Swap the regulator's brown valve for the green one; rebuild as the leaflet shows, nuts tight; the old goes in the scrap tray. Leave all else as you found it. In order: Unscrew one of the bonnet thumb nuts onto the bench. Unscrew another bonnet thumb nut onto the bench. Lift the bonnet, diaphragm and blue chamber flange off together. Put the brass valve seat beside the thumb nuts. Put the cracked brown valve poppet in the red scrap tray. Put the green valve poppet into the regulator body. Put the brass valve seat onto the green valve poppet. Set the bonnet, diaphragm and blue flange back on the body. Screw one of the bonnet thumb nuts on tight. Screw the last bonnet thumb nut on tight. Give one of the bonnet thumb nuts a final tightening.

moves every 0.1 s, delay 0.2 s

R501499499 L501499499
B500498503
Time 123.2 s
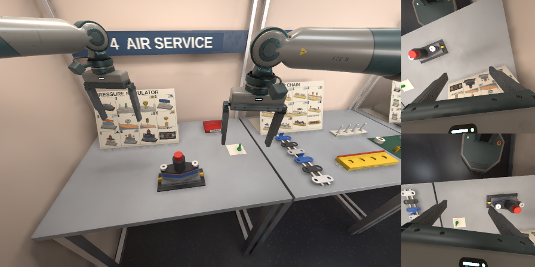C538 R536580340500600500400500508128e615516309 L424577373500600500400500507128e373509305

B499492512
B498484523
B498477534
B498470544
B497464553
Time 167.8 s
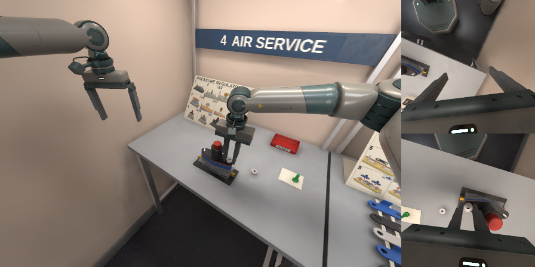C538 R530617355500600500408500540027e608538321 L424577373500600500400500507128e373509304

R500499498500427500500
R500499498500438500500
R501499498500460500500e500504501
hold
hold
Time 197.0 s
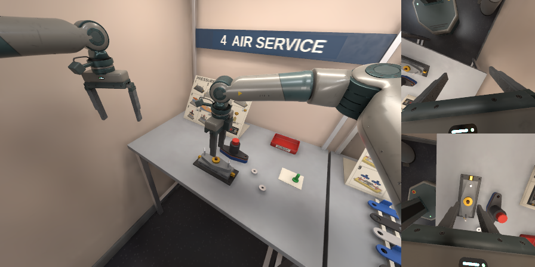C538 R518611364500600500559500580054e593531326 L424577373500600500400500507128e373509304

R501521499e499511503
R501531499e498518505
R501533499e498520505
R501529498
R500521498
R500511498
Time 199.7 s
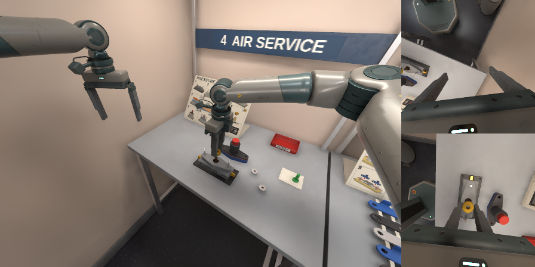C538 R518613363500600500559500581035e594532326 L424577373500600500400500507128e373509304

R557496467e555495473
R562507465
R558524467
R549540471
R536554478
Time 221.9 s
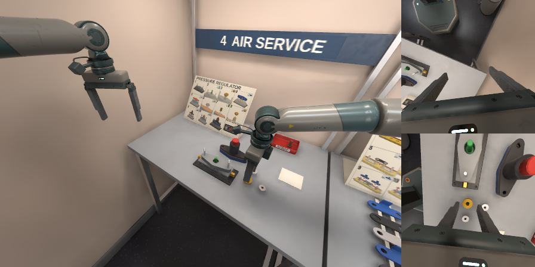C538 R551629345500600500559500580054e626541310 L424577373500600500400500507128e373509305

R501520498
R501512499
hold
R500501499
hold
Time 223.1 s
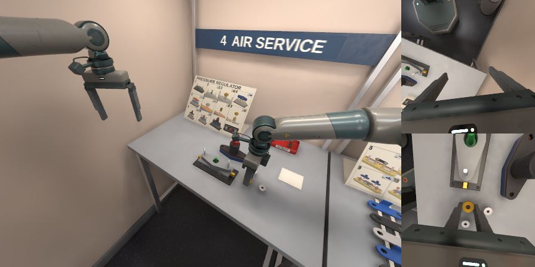C538 R551637345500600500559500580035e625546312 L424577373500600500400500507128e373509304

R500470499
R500467499e499481497
R500475499
hold
hold
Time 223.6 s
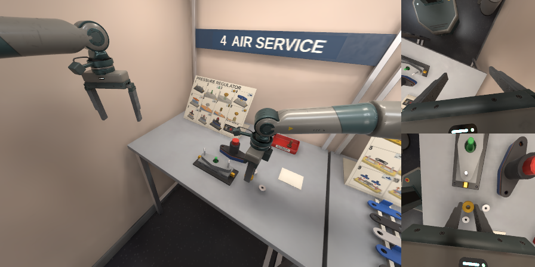C538 R551629345500600500559500580035e626541310 L424577373500600500400500507128e373509304

R501498499
hold
hold
R498485500501500500500
R493471503
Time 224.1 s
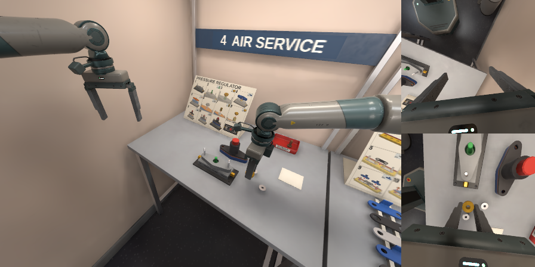C538 R551626345500600500559500580035e626539310 L424577373500600500400500507128e373509304

R479457511
R463452519
R446459529e446477529
R435472535e434484534
R434492536e432495534
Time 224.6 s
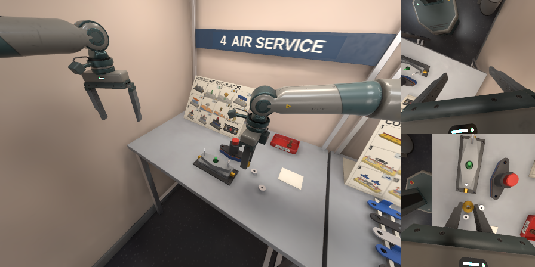C538 R543612350500600500559500580035e621533312 L424576373500600500400500507128e373509305

R441508532e439508530
R459522522
R477529512
R492523504
R499513501
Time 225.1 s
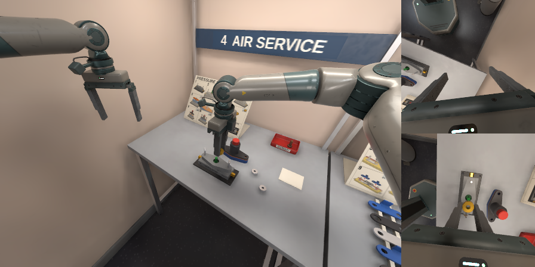C538 R519612363501600499559500580035e596531325 L425577373500600500400500507128e373509304

hold
hold
hold
hold
R501500499
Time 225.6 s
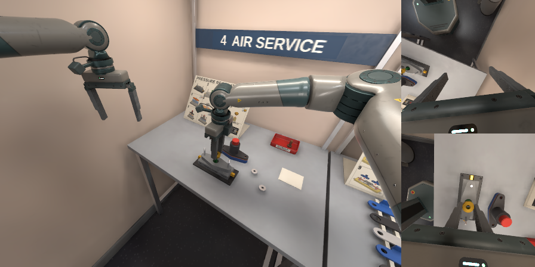C538 R518617364500600500559500580035e594535327 L424577373500600500400500507128e373509304

R501502499
R501506499
R501510499
R501515499
R500518499
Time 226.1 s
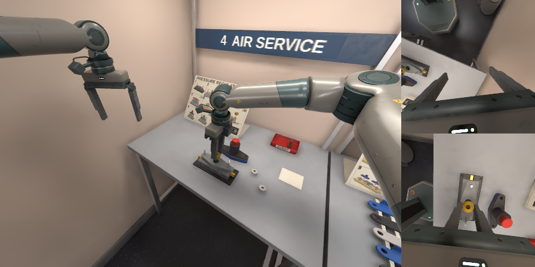C538 R518618364500600500559500580035e594535327 L424577373500600500400500507128e373509304

R500517499
R501513499
R501508499
hold
hold
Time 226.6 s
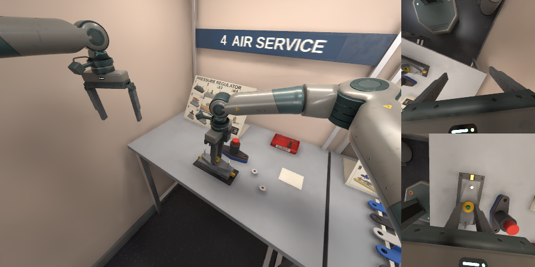C538 R518625364500600500559500580035e593539328 L424577373500600500400500507128e373509304

hold
R501500499500500500515
hold
hold
hold
R501494499
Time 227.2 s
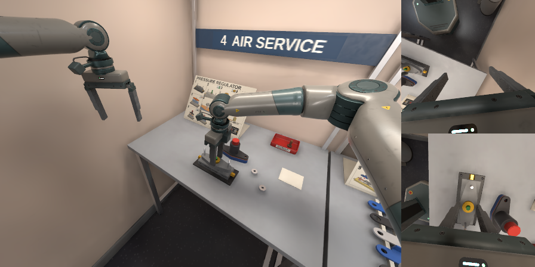C538 R518626364500600500559500580050e593540328 L424577373500600500400500507128e373509304

R501485499
R505473503
R513461509
R525458519
R538461529
R546470536500500500532e515490492
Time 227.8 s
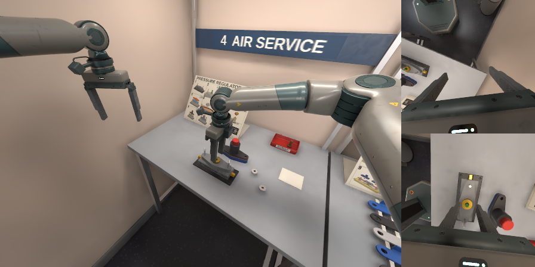C538 R519619365500600500559500580050e594536327 L424577373500600500400500507128e373509304

R550479540
R545489536
R535499527
R522504516
R512504508
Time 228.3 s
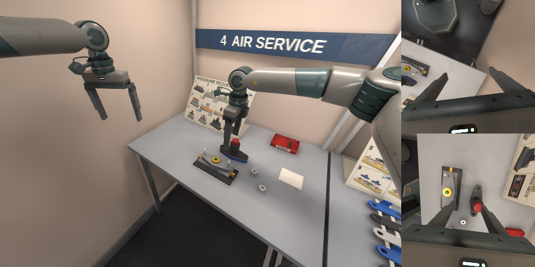C538 R536607380500600500559500580082e601532323 L424577373500600500400500507128e373509304

hold
hold
hold
R500513499
R500528499
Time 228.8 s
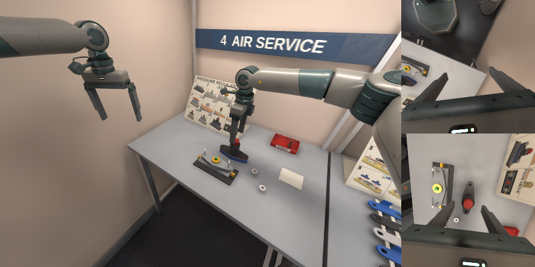C538 R542608384500600500559500580082e602534323 L424577373500600500400500507128e373509304

R501544498
R501552499
R501557498
R501555499
R500543499
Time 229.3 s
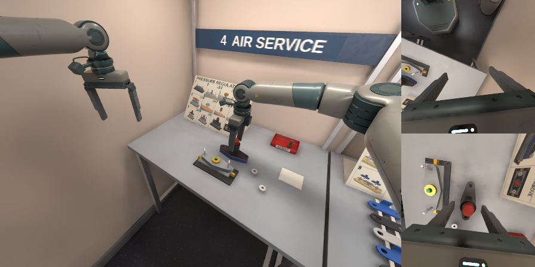C538 R542623384500600500559500580082e602541324 L424577373500600500400500507128e373509304

R500528499
R501514499
R501506498
hold
hold
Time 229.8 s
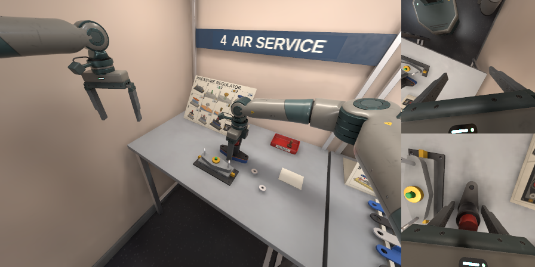C538 R542638384500600500559500580082e602550326 L424577373500600500400500507128e373509304

hold
R501499499500499500460
R501499499500499500460
R500499499500500500460
R500499499500500500490
R500496499500500500490
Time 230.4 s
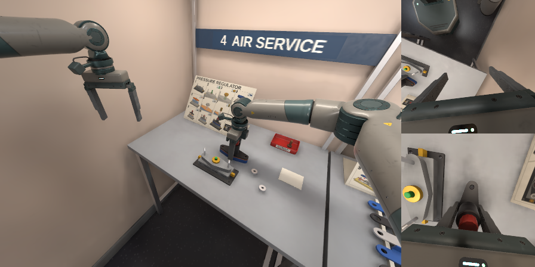C538 R542638384500600500559500581058e602551326 L424577373500600500400500507128e373509304

R500490499500500500490
R500482499
R500474499e497484500
R501472498e499485499
R501471498e499487499
R501476499e498491500
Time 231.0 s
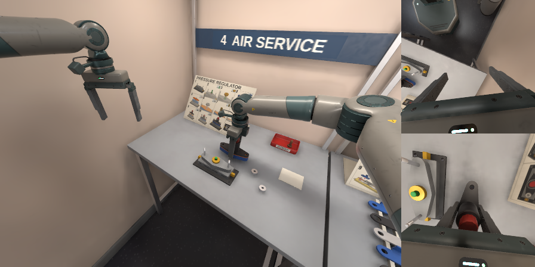C538 R542633384500600500559500581058e602548325 L424577373500600500400500507128e373509304

Re497495501
hold
hold
hold
hold
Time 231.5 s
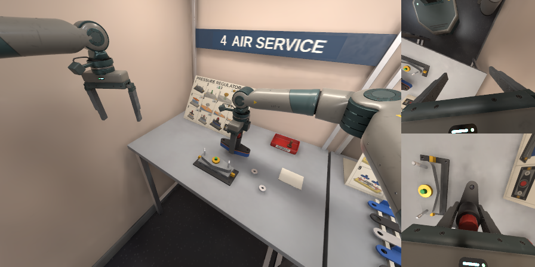C538 R542627384500600500559500581058e602544325 L424577373500600500400500507128e373509304

hold
R500497498
hold
R500496498
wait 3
R492490491
R481482482
R466470470
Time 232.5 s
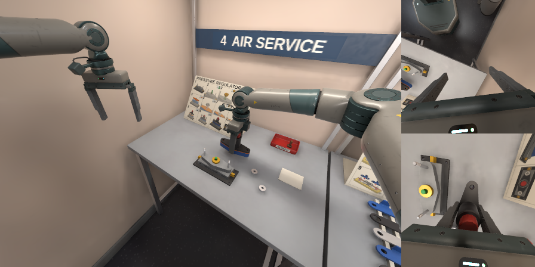C538 R542627384500600500559500581058e602544325 L424577373500600500400500507128e373509304

R455462461
R450460457
R452466457e477476503
R464481467e481485503
R478495478e487495503
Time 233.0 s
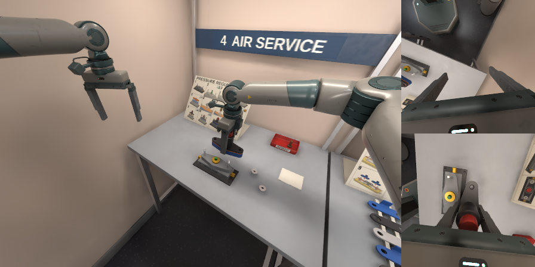C538 R528616372500600501559499581058e598537325 L424577373500600500400500507128e373509304

R490502488e493502503
Re497503502
hold
R500497498
hold
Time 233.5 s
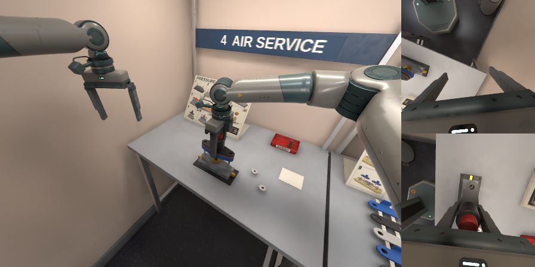C538 R518613364500600500559500581058e594533326 L425577373500600500400500507128e373509304

hold
R500499499
R500501499
R500505499
R501508499
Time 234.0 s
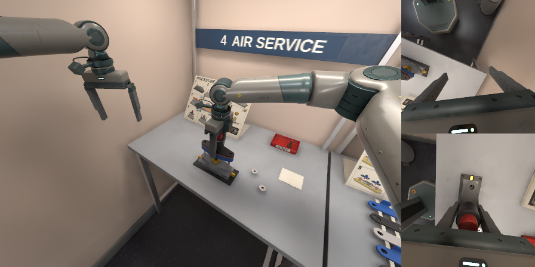C538 R518613364500600500559500581058e593533326 L424577373500600500400500507128e373509304

R501506498
hold
hold
hold
R501504499
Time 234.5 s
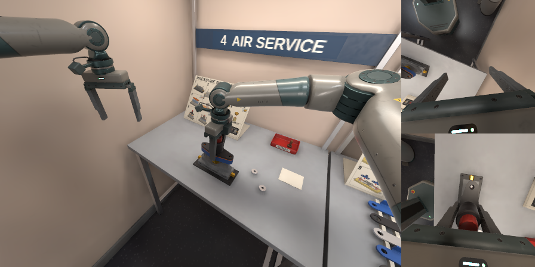C538 R518617363500600500559500581058e593535327 L424577373500600500400500507128e373509304

R501510499
R501516499
R500517499
R500516499
R501512499
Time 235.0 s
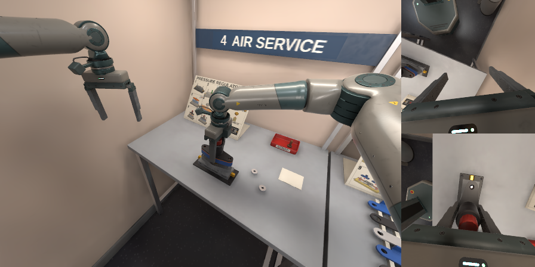C538 R518621364500600500559500581058e593537327 L424577373500600500400500507128e373509304

hold
hold
R501499498
hold
hold
R501500499500500501522
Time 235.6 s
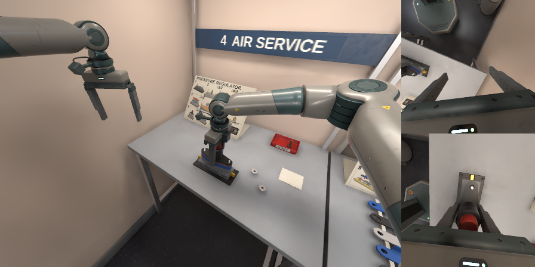C538 R518625364500600500559500581058e593540328 L424577373500600500400500507128e373509304

hold
hold
R501500499500500500500
R501494499
R501485498
R501474498500499500500
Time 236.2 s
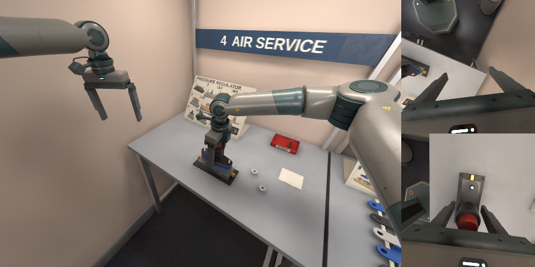C538 R518626364500600500559500581080e593540328 L424577373500600500400500507128e373509304

R502466498500496500500e500480496
R507467496500487500500
R516475491500473500500
R531490485500462500500
R547505481500455500500
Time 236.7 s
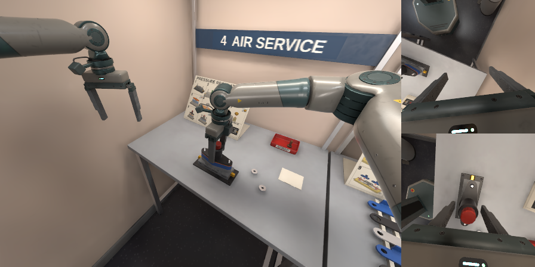C538 R518616363500600500555500584080e594534326 L424577373500600500400500507128e373509304

R562516480500453500500
R571522483500452500500
R574524489500452500466e558522469
R572524496500452499500e551520469
R560523501500453499500e538518475
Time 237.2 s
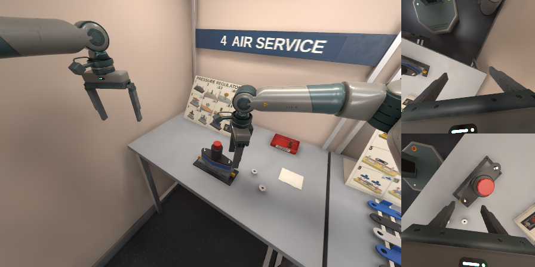C538 R538618357499600501496499600080e613538318 L424577373500600500400500507128e373509304

R542525503500453499500e524518484
R524521502500461499500
R511513501500475499500
hold
hold
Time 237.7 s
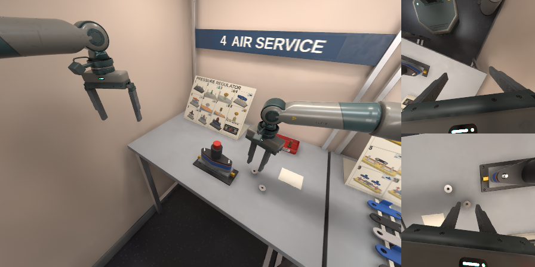C538 R560628357499600500434499575046e629546308 L424577373500600500400500507128e372509305

hold
hold
R500506499
R500514499
R500520499
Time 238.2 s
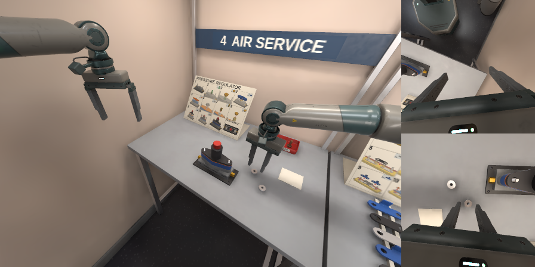C538 R561630357500600500427500568046e630547308 L424577373500600500400500507128e373509305

R500522499
R500518498
R500513499
hold
hold
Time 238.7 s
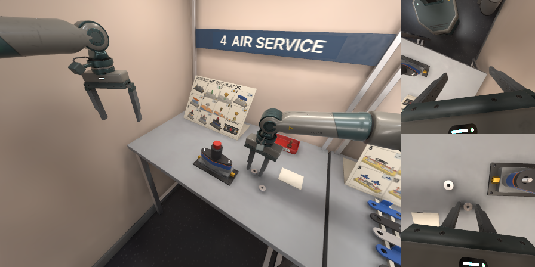C538 R561637357500600500427500568046e629551309 L424577373500600500400500507128e373509304

hold
R500499499500500500460
R500499499500500500460
R500499499500500500460
R500499499500500501490
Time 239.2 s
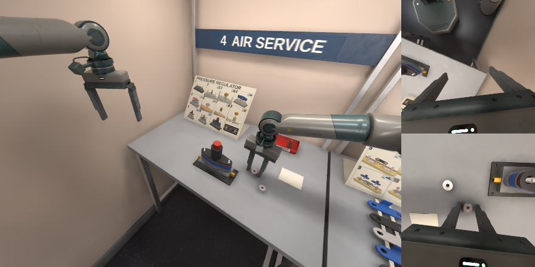C538 R561639357500600500427500568029e629552309 L424577373500600500400500507128e373509304

R500497499500500501490
R501489499500500500490
R501479499
R500471499
R500468498
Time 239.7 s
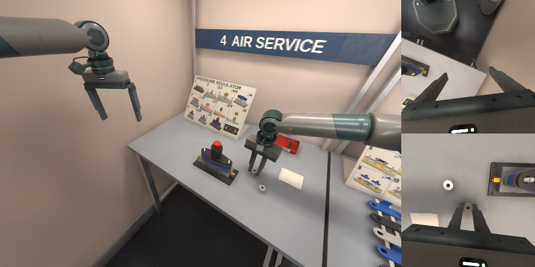C538 R561637357500600500427500568027e629552309 L424577373500600500400500507128e373509304

R500475498
hold
hold
hold
hold
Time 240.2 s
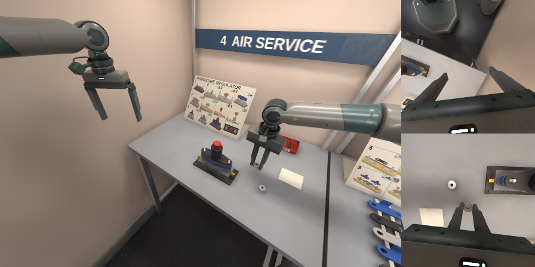C538 R561628357500600500427500568027e630547308 L424577373500600500400500507128e373509305

hold
R494496509501487500500e491496507
R486492520501473500500
R474487535501463500500
R462483545500460500500
R451479547500459500500
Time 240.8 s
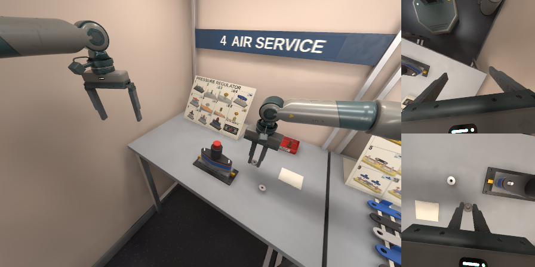C538 R558626361500600500416500554027e627545310 L424577373500600500400500507128e373509305

R443477544501459500500
R436475533502459500500
R431474521502459500500
R428474505502459500500e438489522
R428476493501459500500e442488517
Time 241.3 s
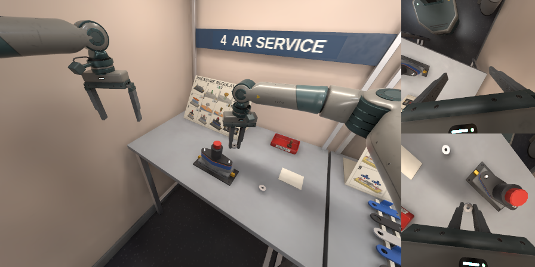C538 R537618379500600499400500497027e605544323 L424577373500600500400500507128e373509304

R434482482501459500500
R444489478500461500500
R462500482500473500500
R479510488500486501500
R492511494500495501500
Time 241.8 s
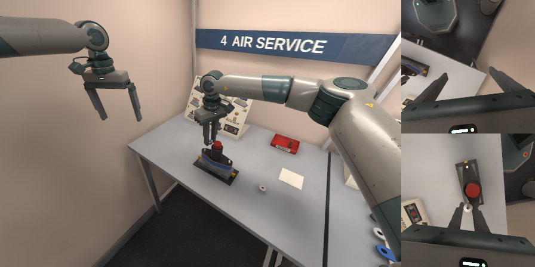C538 R509610375500600500419501442027e583540331 L425577373500600500400500507128e373509304

hold
hold
R500500498
hold
hold
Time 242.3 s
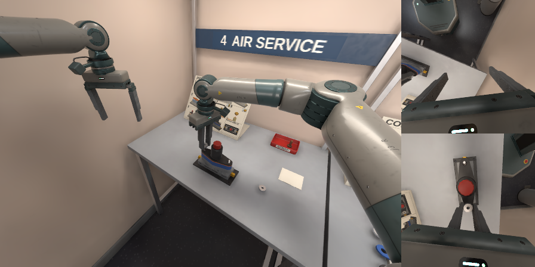C538 R505613373500600500423500436027e580542332 L425577373500600500400500507128e373509304

hold
hold
R502499499
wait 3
R501500499
R501502498
R501506498
R501509498
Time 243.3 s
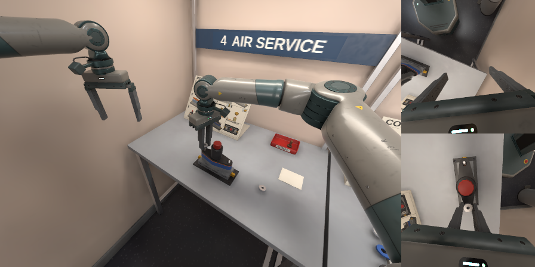C538 R505614373500600500423500436027e580542332 L425577373500600500400500507128e373509304

R501508499
R501504499
hold
hold
R501501499500524500500
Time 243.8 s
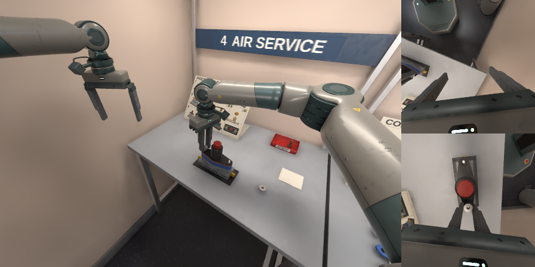C538 R505616373500600500423500436027e580543332 L425577373500600500400500507128e373509304

R501501499500548500500
R501501499500565500500
R501501499500571500500e496494500
R501501499500573500500
R501501499500574501500
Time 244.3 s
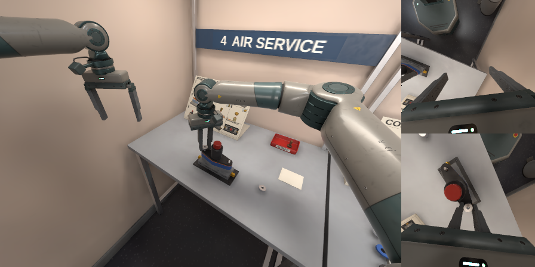C538 R505616373500600500402500483027e580543332 L425577373500600500400500507128e373509305

R500501499500574501500
R500501499500574501500e497492499
R500501499500574501500
R500501499500574500500
R500501499500573500500
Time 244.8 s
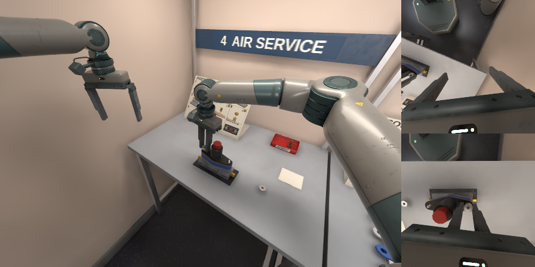C538 R505616373500600500437500578027e579539332 L424577373500600500400500507128e373509305

R500501499500573501500
R500501499500574501500e496491499
R500501500500574501500
R500501500500574500500
R500500500500574500500
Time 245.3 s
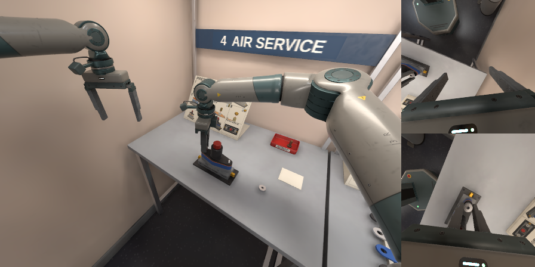C538 R505617373500600500538500592027e578535331 L424577373500600500400500507128e373509305

R500500500500574500500
R500500500501573500500e494487497
R500500500501573500500
R500500500501574500500
R500500500501574500500
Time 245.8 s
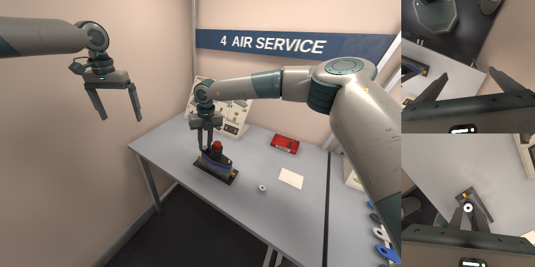C538 R505617373500600500599500511027e576530330 L424577373500600500400500507128e373509305

R501500500501575500500e490484496
R501500500500576500500
R501499500500577500500
R501499500500569500500
R501499500501527500500
